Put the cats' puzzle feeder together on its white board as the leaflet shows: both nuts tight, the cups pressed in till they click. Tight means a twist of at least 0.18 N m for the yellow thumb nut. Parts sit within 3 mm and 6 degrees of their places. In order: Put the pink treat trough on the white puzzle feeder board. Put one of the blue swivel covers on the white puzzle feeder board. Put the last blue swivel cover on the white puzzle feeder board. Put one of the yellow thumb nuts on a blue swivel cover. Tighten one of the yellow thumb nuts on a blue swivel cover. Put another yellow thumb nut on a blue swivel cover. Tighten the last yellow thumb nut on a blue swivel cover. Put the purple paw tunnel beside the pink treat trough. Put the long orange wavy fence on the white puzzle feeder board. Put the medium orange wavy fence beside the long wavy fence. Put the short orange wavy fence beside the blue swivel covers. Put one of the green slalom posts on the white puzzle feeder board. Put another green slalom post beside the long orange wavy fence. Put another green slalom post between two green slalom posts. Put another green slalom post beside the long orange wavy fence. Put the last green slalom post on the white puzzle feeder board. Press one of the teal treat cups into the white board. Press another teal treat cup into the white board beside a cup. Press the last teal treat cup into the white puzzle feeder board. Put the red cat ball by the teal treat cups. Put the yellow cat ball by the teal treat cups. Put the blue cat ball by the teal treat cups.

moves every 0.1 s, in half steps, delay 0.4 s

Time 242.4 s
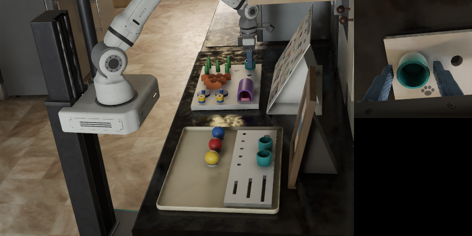C529 R550727759500600500485500401058e482613730

R497484390500506500500
R498496384500508500500
R496500382498510501500
R495502381498510501500
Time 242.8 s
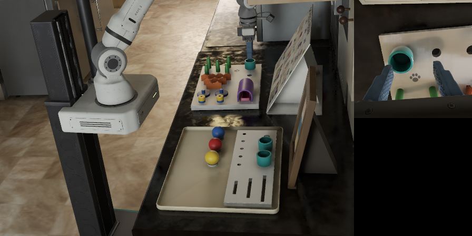C529 R549714748500600500483500401058e475605722

R495502381498508501500
R496500382500508500500
R496500382500510500500
R496500382500510500500
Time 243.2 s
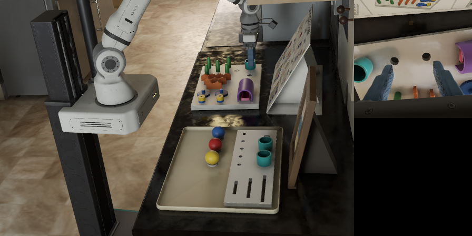C529 R549714724500600500477500403058e474602711

R495502384497510500500
R496502382497508500500
R496500382498508501500
R496500382500510500500
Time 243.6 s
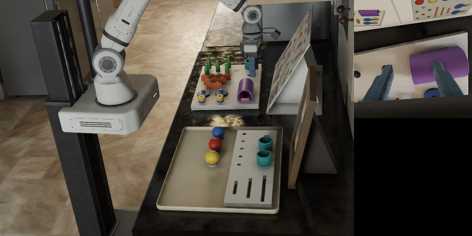C529 R548714703500600501472501404058e473601704

R496502382500510500500
R496502382499510498500
R496500382497508500500
R496500382498508501500
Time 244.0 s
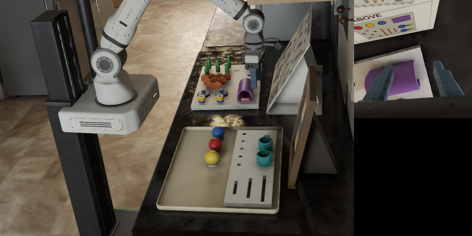C529 R547714676500600500465500406058e473602691

R495502384498510501500
R496502382500510500500
R496502382500508500500
R496502382499508498500
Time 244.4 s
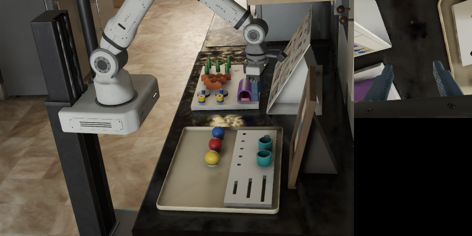C529 R546714652500600500460500408058e474605680

R496504382497510500500
R496508385497508500500
R496516395500506500500
R496524412
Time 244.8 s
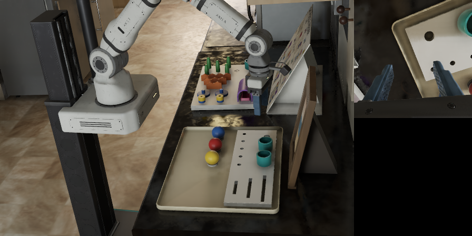C529 R546715631500600501455500411058e475609671

R497528447
R500526477
R500516497
R500506500
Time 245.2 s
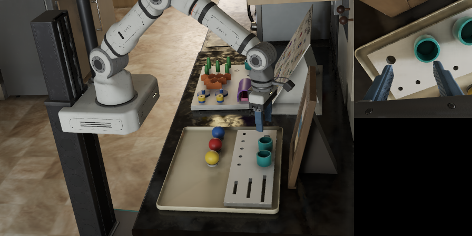C529 R545718607500600501450500413058e478618656

hold
hold
R498508501
R498518501
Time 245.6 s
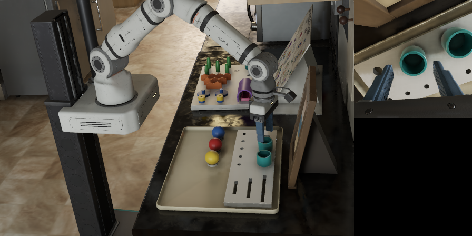C529 R545722604500600500450500413058e479621654

R498532501498500501500
R500538500
R500534500
R500524500
R500512500
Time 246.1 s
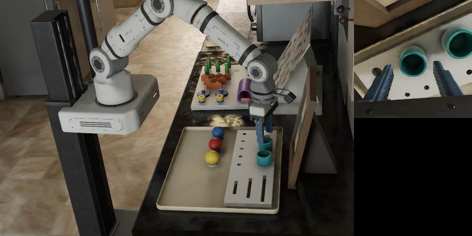C529 R545724604500600500450500413058e480622654

R498504501
hold
hold
hold
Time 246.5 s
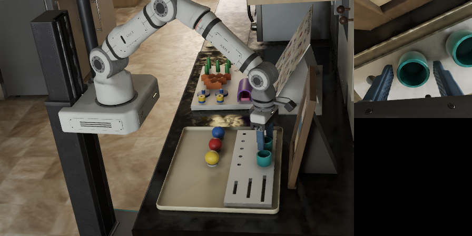C529 R545730604500600499450499413058e481625653

R500500500500500500460
R500500500500500500460
R500500500500500500460
R500500500500500500460
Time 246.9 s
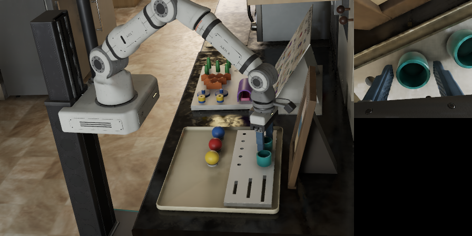C529 R545730604500600499450499413058e481625653

R500500500500500500490
R500500500500500500490
R500492500500500500490
R500480500
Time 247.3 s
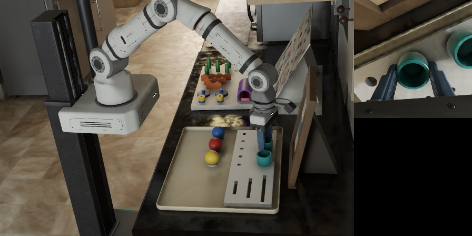C529 R545731604500600499450499413043e481625653

R498456504
R494432512
R487420535
R478422564
R472440592
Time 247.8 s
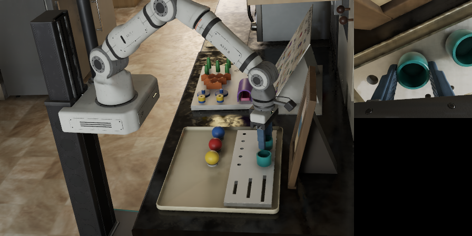C529 R545727605500600499450499413043e480623654

R470462606501502502500
R470482613
R472492616501502502500
R476498618500502500500
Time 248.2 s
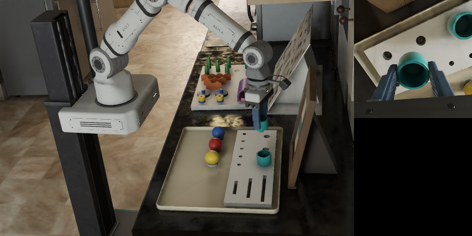C529 R542713613500600499450499413043e475614660

R480500620
R485500619502502499500
R488500620
R492500619503502500500
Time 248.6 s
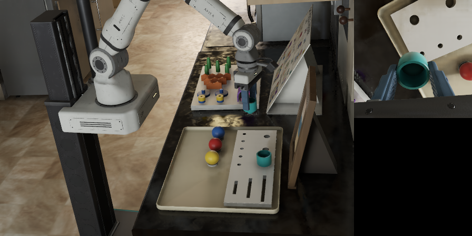C529 R536709639500600499449499414043e466601676

R495500619501502502500
R500500620
R505500619
R510500620502502499500
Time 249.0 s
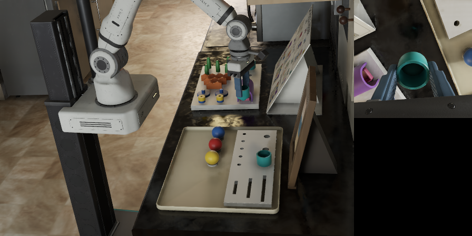C529 R533710664500600499448499415043e462596687

R513500620
R516500618
R521500617503502500500
R525502616
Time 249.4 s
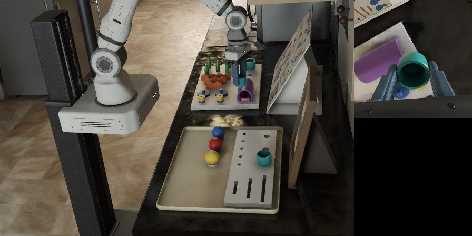C529 R533710685500600499447499415043e461594694

R528504617
R532508616500502500500
R536516613
R534534602502502499500
